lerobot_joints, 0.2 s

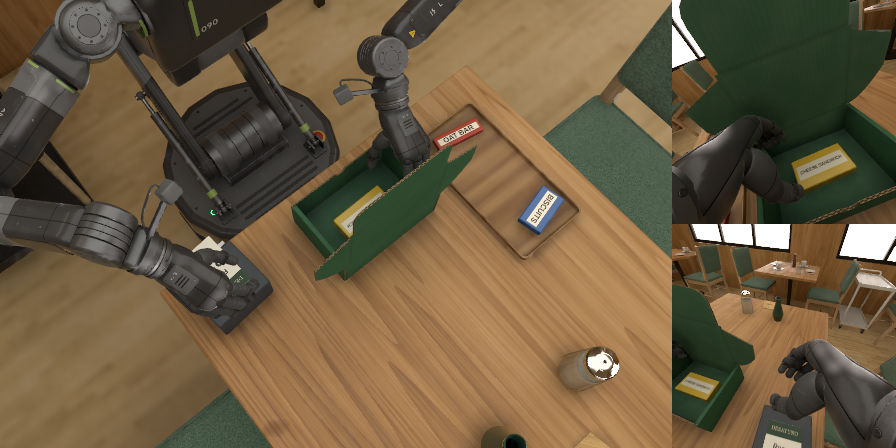R joints 62 70 -35 112 86 -66 46, 505 -267 963, 0 53 -85, 100 1 0, 33, tips 15 23 124, 21 70 125, 4 71 125, -12 71 122, -27 73 109. L joints 104 41 -107 125 37 -61 110, 493 56 847, 12 -35 -93, -99 -4 -11, 71, tips 15 -3 124, 21 -89 125, 4 -89 125, -13 -89 121, -27 -89 109. Torso joints 192. Base. Camera 808 -312 1891, -28 21 -94, 63 78 -1
{"right_j1.pos": 62.2, "right_j2.pos": 70.3, "right_j3.pos": -34.9, "right_j4.pos": 112.1, "right_j5.pos": 86.4, "right_j6.pos": -65.5, "right_j7.pos": 45.9, "right_grip.pos": 34, "right_thumb_x.pos": 15.0, "right_thumb_y.pos": 22.8, "right_thumb_z.pos": 124.4, "right_index_x.pos": 21.0, "right_index_y.pos": 70.4, "right_index_z.pos": 125.4, "right_middle_x.pos": 4.0, "right_middle_y.pos": 71.0, "right_middle_z.pos": 124.9, "right_ring_x.pos": -12.5, "right_ring_y.pos": 71.4, "right_ring_z.pos": 121.7, "right_little_x.pos": -27.4, "right_little_y.pos": 73.2, "right_little_z.pos": 109.2, "left_j1.pos": 104.0, "left_j2.pos": 41.5, "left_j3.pos": -106.8, "left_j4.pos": 124.8, "left_j5.pos": 37.1, "left_j6.pos": -61.2, "left_j7.pos": 109.8, "left_grip.pos": 74, "left_thumb_x.pos": 15.2, "left_thumb_y.pos": -2.8, "left_thumb_z.pos": 124.3, "left_index_x.pos": 21.0, "left_index_y.pos": -88.8, "left_index_z.pos": 125.5, "left_middle_x.pos": 3.8, "left_middle_y.pos": -89.0, "left_middle_z.pos": 125.1, "left_ring_x.pos": -12.8, "left_ring_y.pos": -89.1, "left_ring_z.pos": 121.4, "left_little_x.pos": -26.8, "left_little_y.pos": -89.3, "left_little_z.pos": 109.1, "t1.pos": 191.6, "forward.pos": 0.0, "left.pos": 0.0, "turn_left.pos": 0.0}

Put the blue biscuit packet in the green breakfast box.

{"right_j1.pos": 62.3, "right_j2.pos": 70.3, "right_j3.pos": -34.9, "right_j4.pos": 112.1, "right_j5.pos": 86.4, "right_j6.pos": -65.6, "right_j7.pos": 45.9, "right_grip.pos": 34, "right_thumb_x.pos": 15.1, "right_thumb_y.pos": 22.6, "right_thumb_z.pos": 125.0, "right_index_x.pos": 20.9, "right_index_y.pos": 70.4, "right_index_z.pos": 125.1, "right_middle_x.pos": 4.0, "right_middle_y.pos": 70.6, "right_middle_z.pos": 125.4, "right_ring_x.pos": -12.5, "right_ring_y.pos": 71.4, "right_ring_z.pos": 121.8, "right_little_x.pos": -27.3, "right_little_y.pos": 73.0, "right_little_z.pos": 109.2, "left_j1.pos": 108.3, "left_j2.pos": 51.4, "left_j3.pos": -108.4, "left_j4.pos": 128.2, "left_j5.pos": 41.6, "left_j6.pos": -58.7, "left_j7.pos": 104.0, "left_grip.pos": 74, "left_thumb_x.pos": 14.8, "left_thumb_y.pos": -3.2, "left_thumb_z.pos": 124.3, "left_index_x.pos": 21.0, "left_index_y.pos": -89.2, "left_index_z.pos": 125.5, "left_middle_x.pos": 3.8, "left_middle_y.pos": -89.5, "left_middle_z.pos": 125.1, "left_ring_x.pos": -12.7, "left_ring_y.pos": -89.5, "left_ring_z.pos": 121.3, "left_little_x.pos": -27.1, "left_little_y.pos": -91.9, "left_little_z.pos": 108.2, "t1.pos": 191.1, "forward.pos": -0.1, "left.pos": 0.1, "turn_left.pos": 0.0}
